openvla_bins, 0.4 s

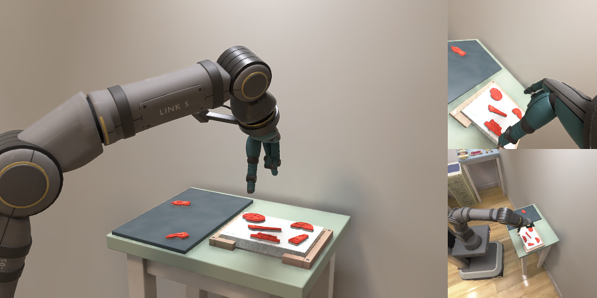R 68 51 786, 1 96 26, 48 -24 84, 61, tips 13 -11 103, 13 90 104, 6 37 62. Base. Camera 378, -1 -97 -26

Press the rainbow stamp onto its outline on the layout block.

123 130 127 128 128 128 193 128 128 128 128 128 128 128 128 128 128 128 128
